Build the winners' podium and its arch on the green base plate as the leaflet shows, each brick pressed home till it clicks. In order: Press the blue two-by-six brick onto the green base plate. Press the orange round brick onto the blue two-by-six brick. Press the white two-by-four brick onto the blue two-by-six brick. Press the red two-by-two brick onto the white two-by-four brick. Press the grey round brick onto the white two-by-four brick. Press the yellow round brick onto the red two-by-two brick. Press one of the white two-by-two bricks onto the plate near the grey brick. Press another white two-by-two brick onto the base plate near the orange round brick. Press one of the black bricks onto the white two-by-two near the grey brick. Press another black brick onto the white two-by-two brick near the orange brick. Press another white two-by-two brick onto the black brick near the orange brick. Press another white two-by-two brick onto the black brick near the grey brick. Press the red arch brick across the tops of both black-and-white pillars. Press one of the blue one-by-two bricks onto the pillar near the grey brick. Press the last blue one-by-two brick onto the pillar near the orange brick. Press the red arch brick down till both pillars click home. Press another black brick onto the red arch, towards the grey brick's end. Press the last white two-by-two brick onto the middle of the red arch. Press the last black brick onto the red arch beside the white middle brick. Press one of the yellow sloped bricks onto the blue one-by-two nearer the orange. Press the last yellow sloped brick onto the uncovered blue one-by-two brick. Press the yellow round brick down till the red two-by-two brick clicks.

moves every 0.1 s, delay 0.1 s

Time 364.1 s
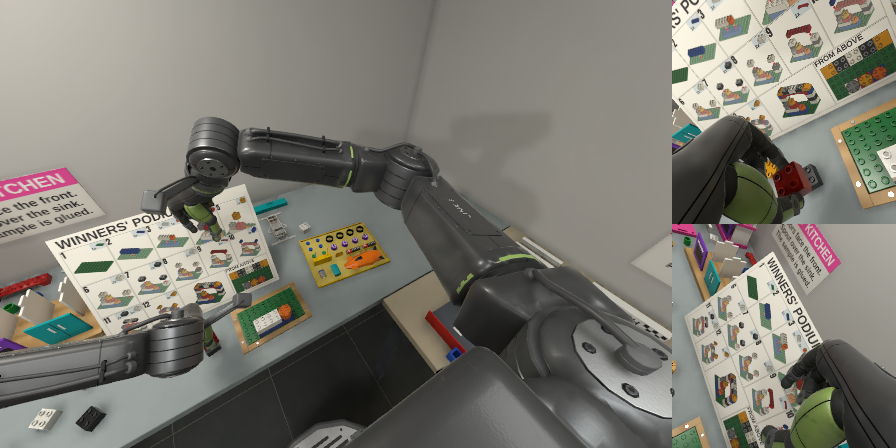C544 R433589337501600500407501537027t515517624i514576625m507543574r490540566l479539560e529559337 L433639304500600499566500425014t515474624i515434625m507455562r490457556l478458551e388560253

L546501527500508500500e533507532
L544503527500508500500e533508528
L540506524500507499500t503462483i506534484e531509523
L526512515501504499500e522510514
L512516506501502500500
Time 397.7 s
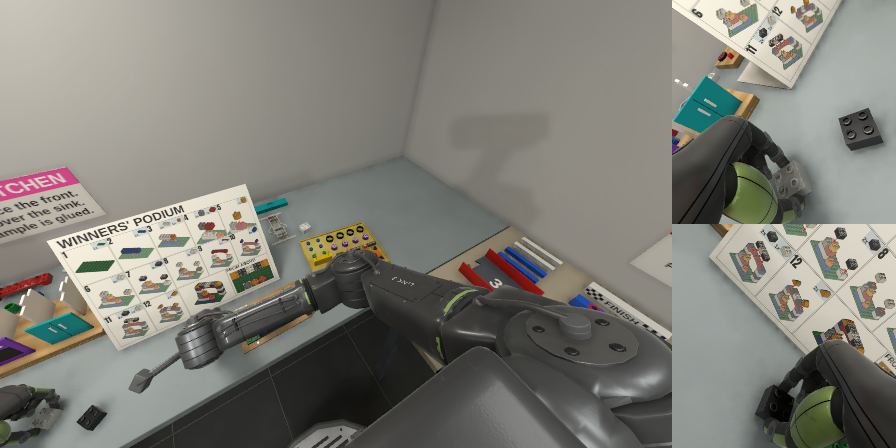C544 R423657308500600500436500577016t515525625i515568626m506543575r490540567l479539560e512600316 L351661270500600500493500400017t515475625i515431626m506457575r490460566l479461560e374567193

R509452504t504538484i507464483m500500497r500500497l501500497e502481515 L502471500500499500500t504465485i506534485l500500497e499484492
R520454507500501500500m500500497r500500497e510480519 L507458502500497500500t504464484i506535483m500500497r500500497e500478487
R531461511500502500500t504537484i506464483m500500497r500500497l501501498 L514452507500495500500t504463484i507536483m500500497r500500497l501500497e501478485
R540473515m500500497r500500497l500500498 L526458514500494500500i507537483m500500497r500500497
R546485518500502500500m500500497r500500497l500500498 L536468521500494500500m500500497r500500497l501499498
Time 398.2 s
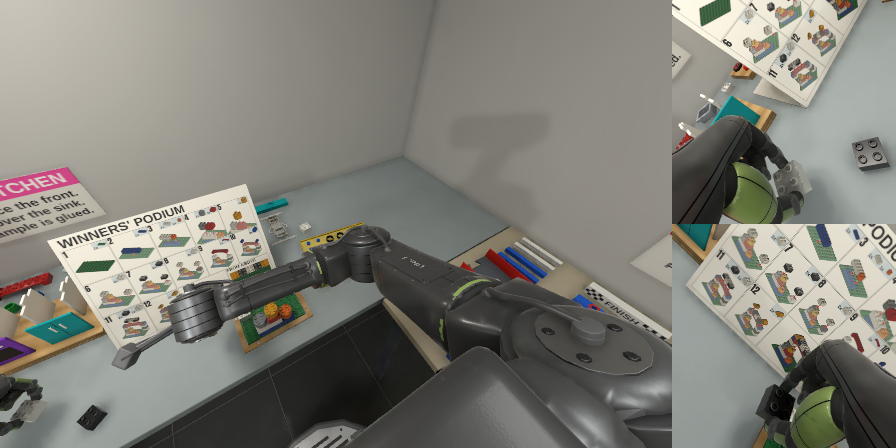C544 R431635311500600500437500578013t515527624i515566625m506543570r490540562l479540556e518591325 L354645272500600500497500400013t516472624i515433625m506457570r490460562l479461556e374558187

R549494519 L542481526499494500500m500500497r500500497l500500498
R549498519499501499500m500500497r500501497l500501498e548495512 L545492528499493500500
R549500519499501499500e550493510 L546497528500493500500m500500497r500499497l500500498
R549499519500502500500m500500497l500501498e552492506 L546498528500493500500
R550499518r499501498l500501498e553491501 L547499528500493499500
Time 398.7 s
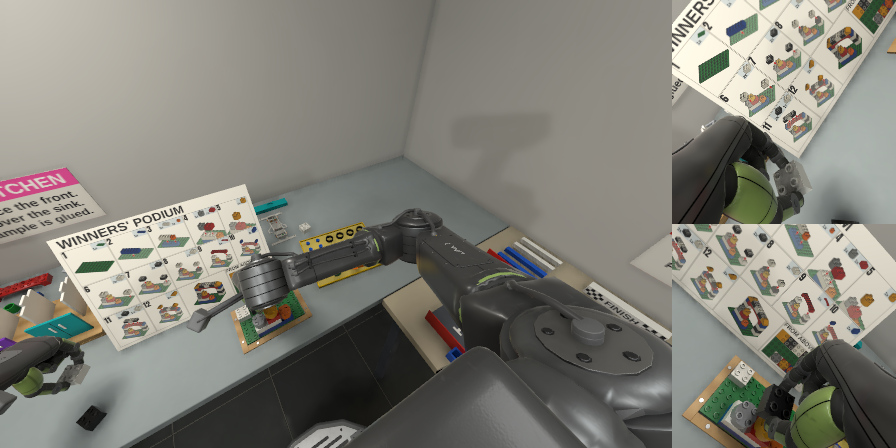C544 R457631321500600500439500579013t515527624i516567625m506544566r490541558l479540553e543588332 L376636286499600499508500400013t516472624i515433625m506457566r490460558l479460553e373555193

R550499518500501500500e554488497 L547499529501494500500m500499498r499499499l500499499
R550500519500502499500m500501499r500501499l500501499e555486494 L546499529501494500500
R550499519e554483490 L546498529500493500500
R549499519500501500500e554480486 L546499529500493500500m500499499r500498499l500499499
R549499519500502500500e552478482 L547499528500494500500
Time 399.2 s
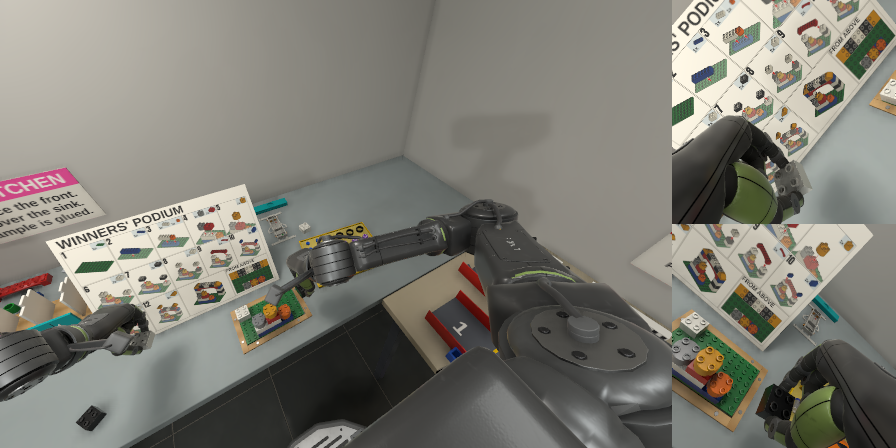C544 R483631332500600500442500581013t515527624i516567625m506544563r490542556l478542551e573581330 L400636302500600500520500402014t516472624i515433625m506456563r490459557l478459552e372559215

R550500518499502500500e550474478 L547499528500494500500
R549501517499502500500 L546499528501493500500
R546504517 L545499528501494500500
R542508516500501500500 L545499528500494500500e529510550
R531513511 L545499528500494500500e533507549
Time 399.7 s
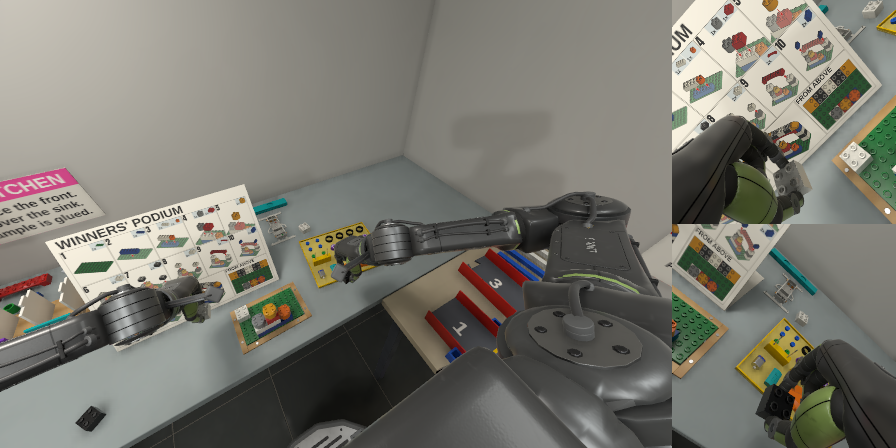C544 R509632342500600500444500583013t515527624i516567625m506544563r490542556l478542551e599568317 L425636318500600500532500405014t516472624i515433625m506455563r490457556l478458551e380565242

R518515506501501500500 L545499527500494500500e536507545
R507510502 L545500527500494500500e540507542
R501502499 L544501527501494500500
L543508526501494500500
L541516524500494500500
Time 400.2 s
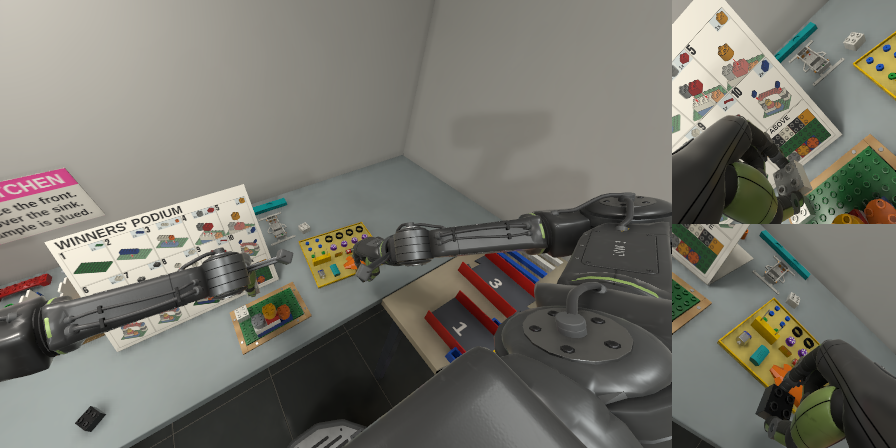C544 R518638346500600500445500584013t515527624i516567625m506544563r490542556l478542551e604565312 L450636334500600500543500410014t516472624i515433625m506455563r490457556l478458551e401569265

L531527519501494500500
L521536513501495500500e535532507
L509535505501497500500e523534498
L502527500501498500500e513529493
L498514498e506516495
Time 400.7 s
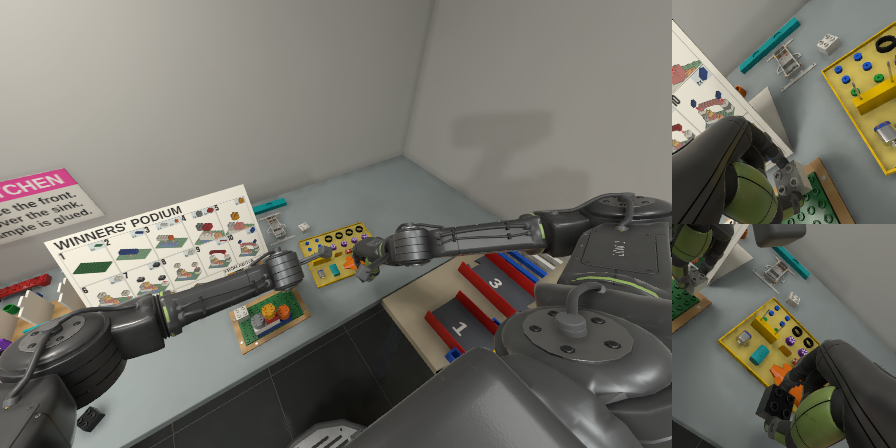C544 R518638346500600500445500584013t515527624i516567625m506544563r490542556l478542551e603565312 L465652343500600499551499414014t516472624i515433625m506455563r490457556l478458551e420583273

L499504498e503506498
hold
hold
hold
R500499499t505537484m500501499r499501500
L498499498
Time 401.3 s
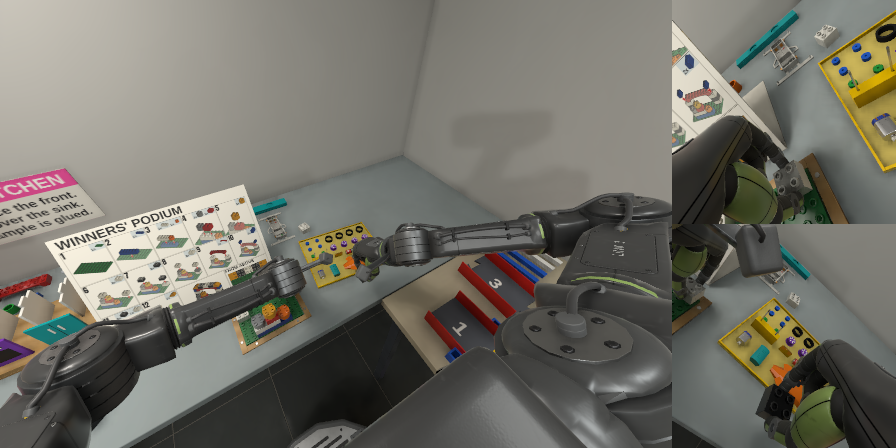C544 R518638346500600500445500584013t515527624i516567625m506544563r490542556l478542551e604565312 L465656343500600500552500415014t516472624i515433625m506455563r490457556l478458551e422588271

R499499498 L497499497
R498499498
hold
hold
L500500499
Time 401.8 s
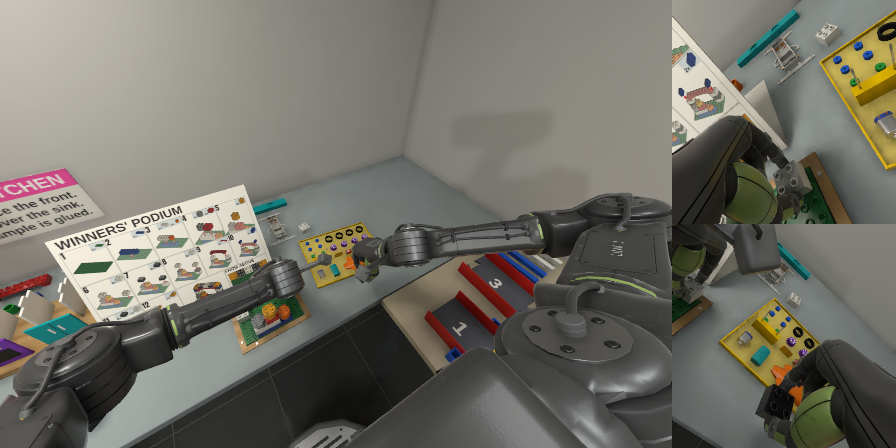C544 R518638345500600500445500584014t515527624i516567625m506545562r490543556l478542551e603565312 L464656343500600500552500415014t516472624i515433625m506455563r490457556l478458551e421588271

L500505498
L500509497e504510497
L501507499e506511497
L501502501e506508498
L499501500e503507497
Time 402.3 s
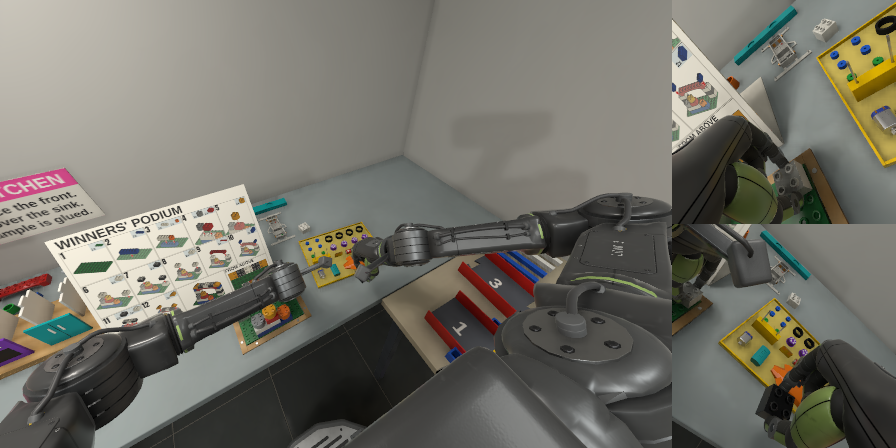C544 R518638346500600500445500584014t515527624i516567625m506545562r490543556l478542551e603565312 L465658343500600500552500415014t515472624i515433625m506455563r490457556l478458551e422591270

L497501499e501507496
L498501500e503507497
L500501501e505506498
L500505499
L499508497499500500500
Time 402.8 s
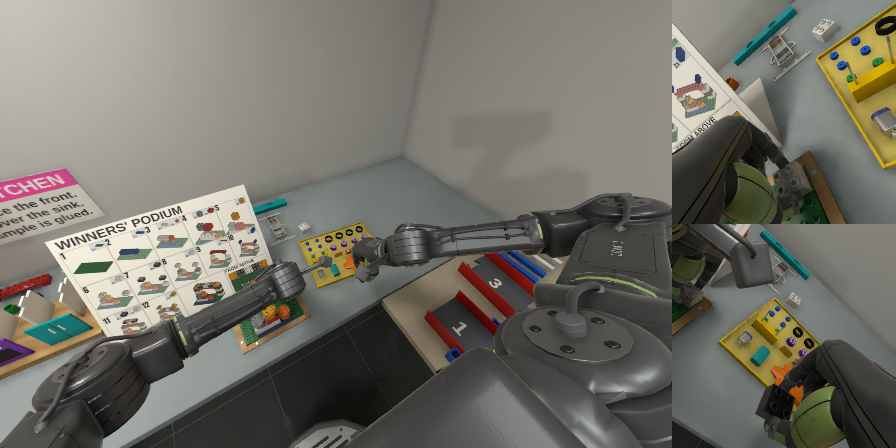C544 R518638346500600500445500584014t515527624i516567625m506545562r490543556l478542551e603565313 L465659343500600500552500415014t515473624i515433625m506455563r490457556l478458551e423594269

L498510497
L499511497
hold
hold
hold
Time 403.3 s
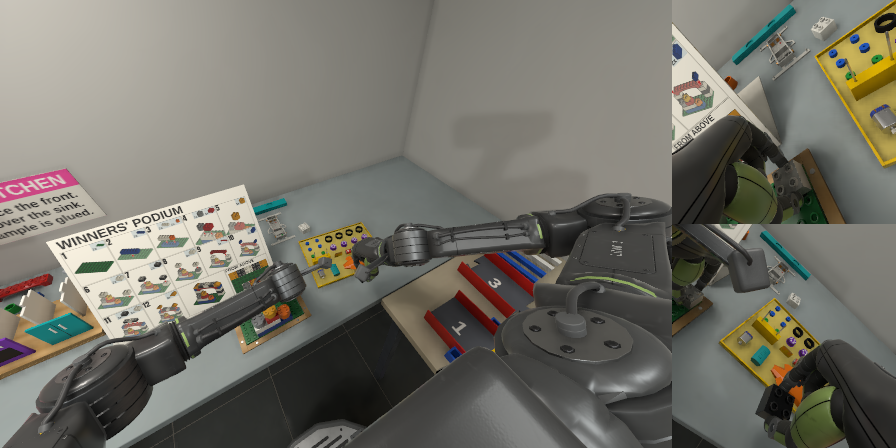C544 R518638346500600500445500584014t515527624i516567625m506545562r490543556l478542551e603566313 L464660344500600500552500415014t515472624i515433625m506455563r490457556l478458551e424595269

L499506498t502480494i503519494
L499502498500500500500t500499500i500500501
L500501498t500502500i500498500
Lt500504500i500496500
Lt500510500i500492500m500501503r500501502l500501501
L500497498t500510500i500492500m500501506r500503503l501503503
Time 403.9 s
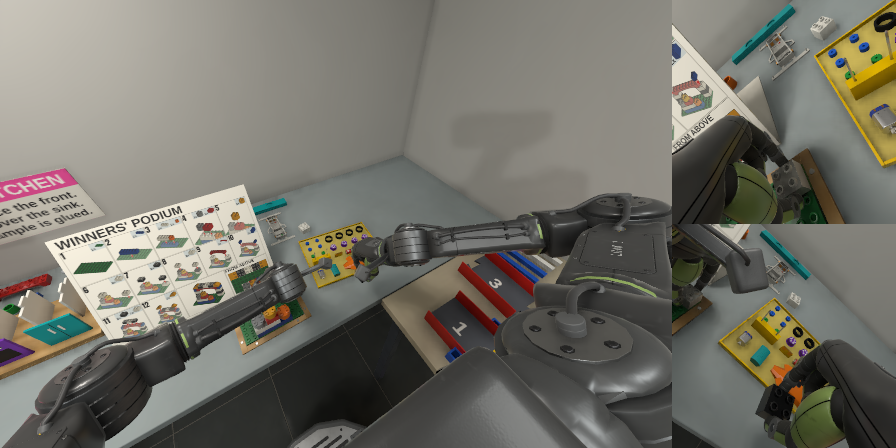C544 R518638346500600500445500584014t515527624i516567625m506545562r490543556l478542551e603565312 L465660343500600500552500415018t515475624i515430625m506455563r490457556l478458551e424595268

L500486498t501510500i500497500r500502506l501502505
L498471498t500503500m500500506r500501504
L493459495500499500500t500499500m500500505l500500502
L487454490m500501505r500500502l500500502e479480502
L474460484500498500500t500498500e470481495
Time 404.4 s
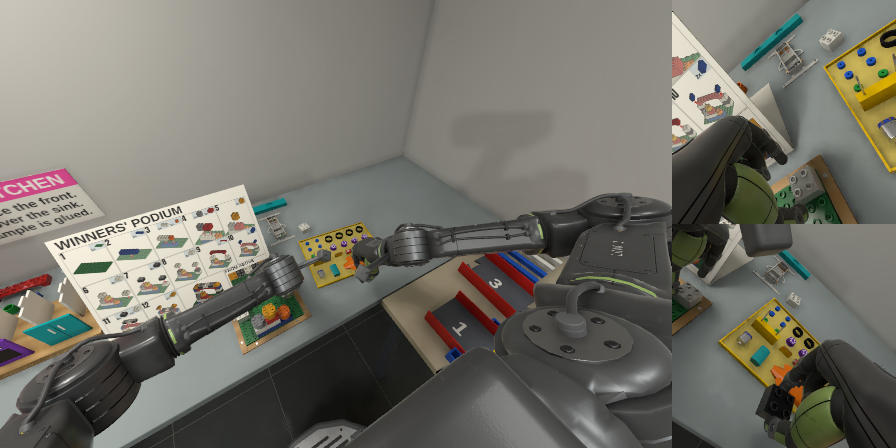C544 R518638345500600500445500584014t515527624i516567625m506545562r490543556l478542551e603565312 L463650342500600500553500415030t515485624i515424625m506456571r490459561l479461556e420592268

Rt506537484 L463471478r500500502e463487485
L457484473499498500500r500500502l501500502e461493476
R498497498 L455493472499498500500r500500502e462496471
R491489497 L454497472500498500500r500500502e464496468
R480482495 L453499472500498500500l500500501e466496465
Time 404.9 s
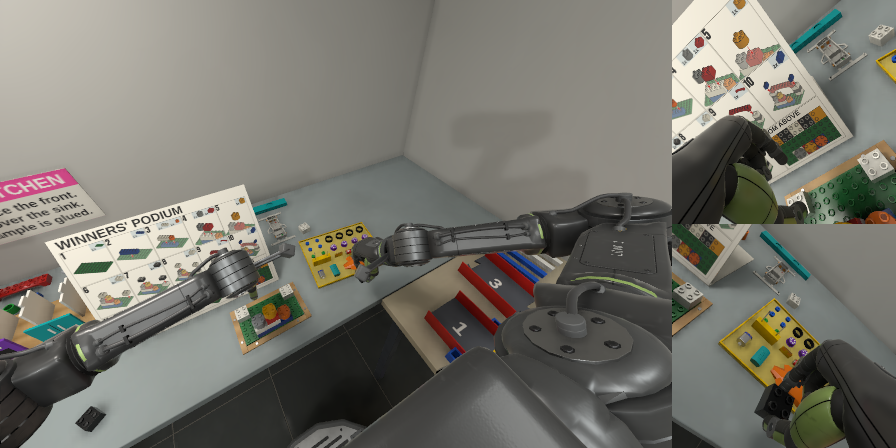C544 R518638345500600500445500584014t517527624i516566625m506545562r490543556l478542551e604565312 L444636331500600500556500417028t515483624i515424625m506457574r490460564l479461558e400585258

R464483491 L453499471500498500500e468495462
R452489488500501500500 L453500471500497500500e471493461
R446494487 L453500472e474491460
R445497488 L453500472499498500500e476490458
R446498488 L454499472500498499500e480490458
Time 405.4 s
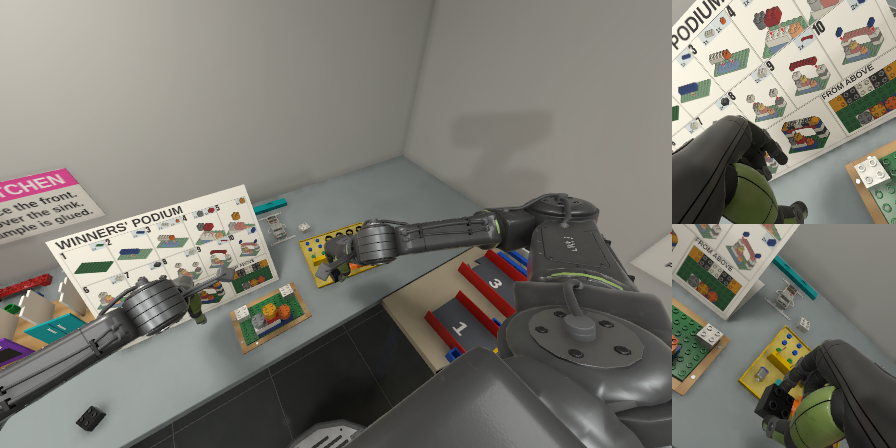C544 R498631341500600500446500584014t518527624i516566625m506545562r490543556l478542551e588574324 L419636316499600500559501419028t515483624i515424625m506457574r490459566l479461559e383582237

R446499487 L455499471500498500500e483489457
R446499486500501500500 L454499471500498500500e486487457
R446499486 L454499472500498500500e489486458
R447500487t502537484 L454499472500497500500e492485460
R447500488501500500500 L455498472
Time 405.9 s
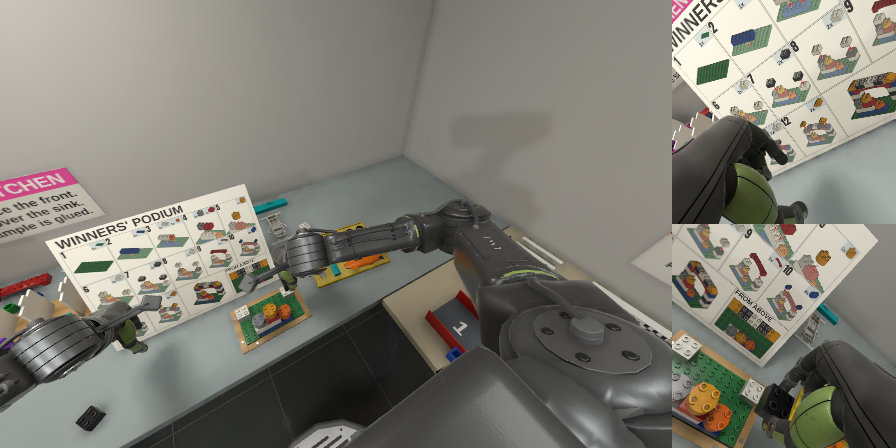C544 R468631334500600499447501585014t518527624i516566625m506545562r490543556l478542551e556585333 L394636301500600500562500422028t515483624i515424625m506457574r490459566l479461559e374575213

R448505488 L455498473500498500500
R451512488e449507491 L454499473500498500500
R461524490500501501500e461510488 L455499472500498500500
R473534494e474514486 L456499472500497500500
R487534497 L456498473
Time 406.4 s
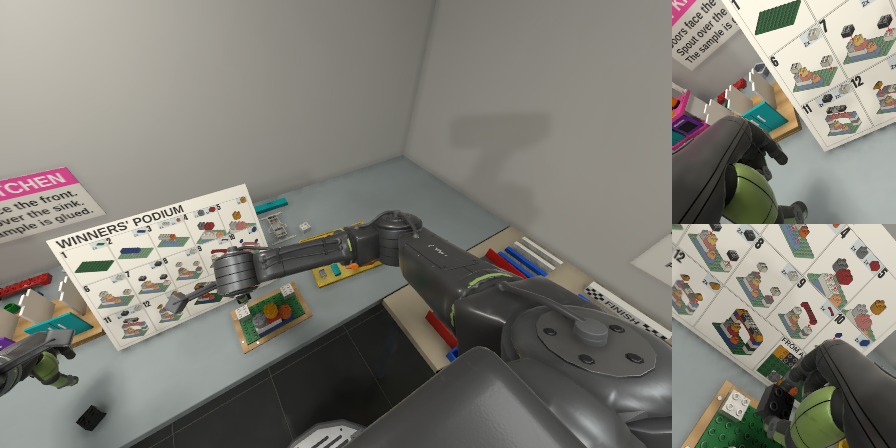C544 R441637329501600499447501585014t516527624i516567625m506545562r490543556l478542551e529590329 L368636286500600500565500424028t515483624i515424625m506457574r490459566l479461559e374567193

R498528499 L455498473500498500500
R502516500 L455498473500498500500
L456499473500497500500
L455499472
R502499499 L455499472501498501500
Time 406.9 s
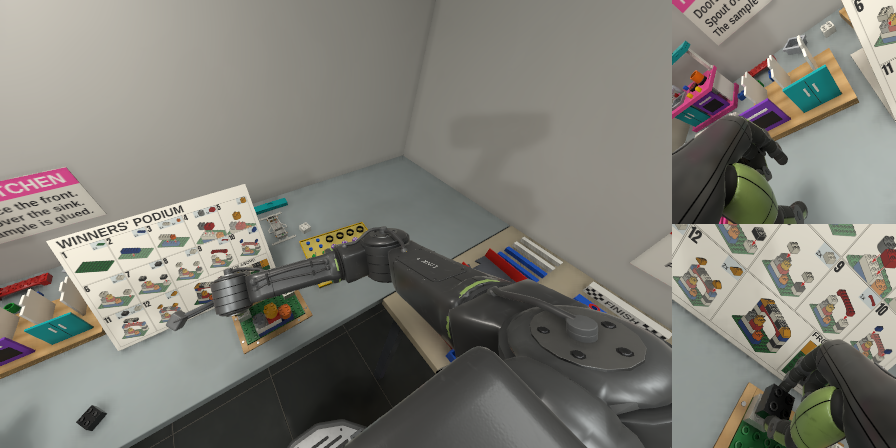C544 R437649328500600500448501585014t516527624i516567625m506545562r490543556l478542551e526595325 L343636271501600499568499427028t515483624i515424625m506457574r490459566l479461559e376562182

L455502473501498501500
L457507474500498500500
L464517478500498500500
L473527484500498501500
L485529491
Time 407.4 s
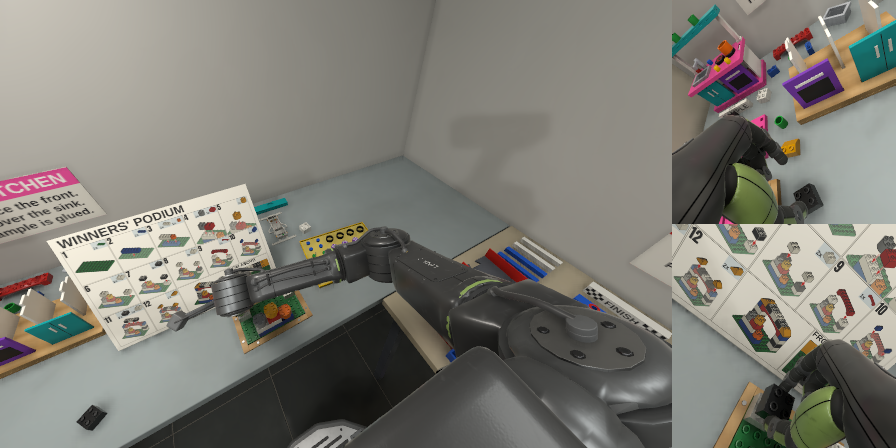C544 R438649328500600500448500585014t516527624i516567625m506545562r490543556l478542551e526595326 L319641257501600500571499430028t515483624i515424625m506457574r490459566l479461559e376563182

L496524497e498508513
L502513499
L502502500
hold
hold
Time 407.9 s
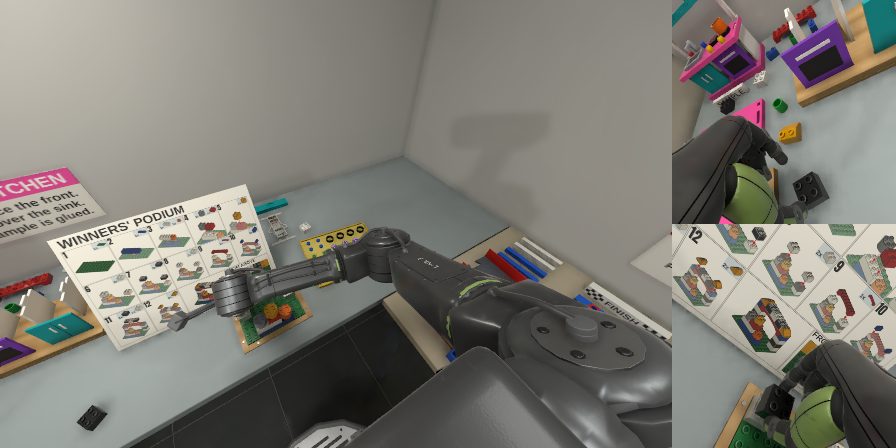C544 R438649328500600500448500585014t516527624i516567625m506545562r490543556l478542551e526595325 L315652254500600500572500430027t515483624i515424625m506457574r490459566l479461559e375567186

hold
hold
R501499500 L503498500
R502499501 L504498501
L503498501
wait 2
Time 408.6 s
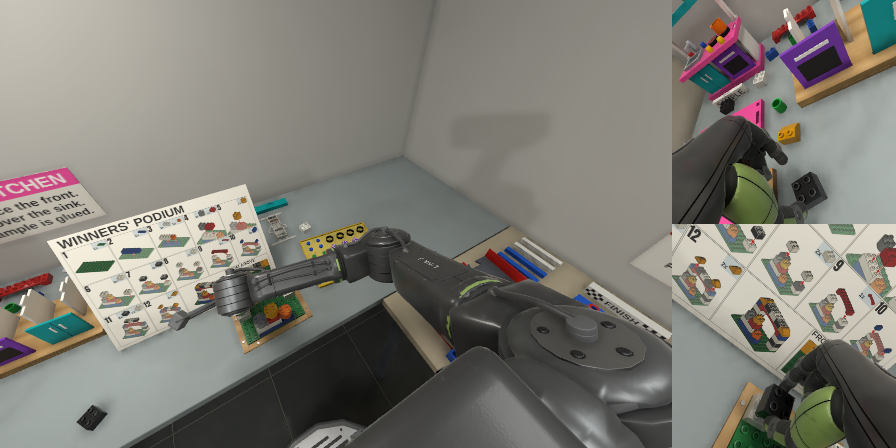C544 R438649328500600500448500585014t516527624i516567625m506545562r490543556l478542551e526595326 L315652254500600500572500430027t515483624i515424625m506457574r490459566l479461559e375566186

R501500499
R501505498501500500500
R502509497
R503507498501500500500
R503502501
R502500501
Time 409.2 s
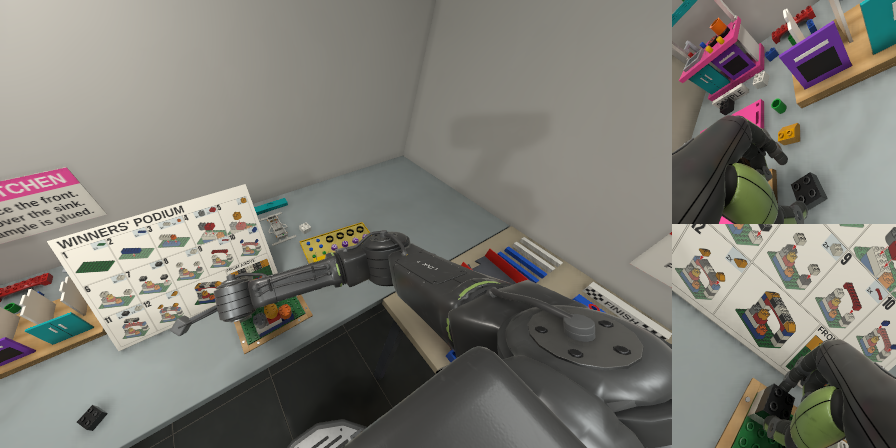C544 R438652328500600501448499585014t516527624i516567625m506545562r490543556l478542551e526597325 L315652254500600500572500430027t515483624i515424625m506457574r490459566l479461559e375567186

R500500500
R500500501
R502500502
R503504501
R503508500500500499500
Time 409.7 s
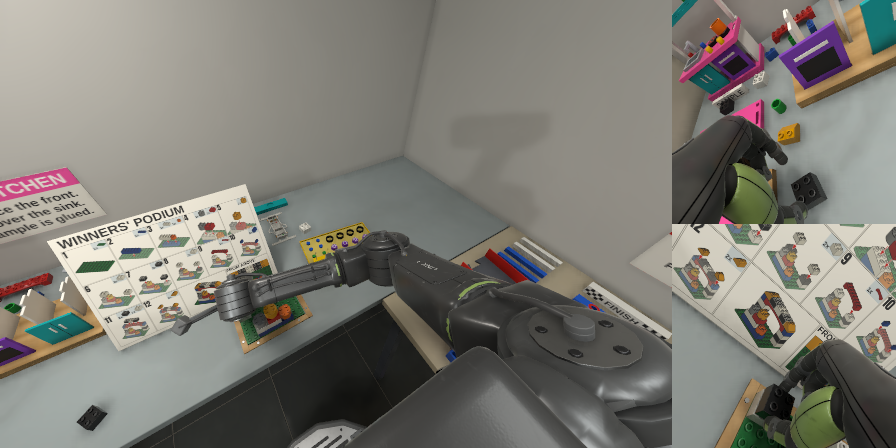C544 R438653328500600501448499585014t516527624i516566625m506545562r490543556l478542551e526597325 L315652254500600500572500430027t515483624i515424625m506457574r490459566l479461559e375567186

R503511500
R503512500499501499500
hold
R504510500
hold
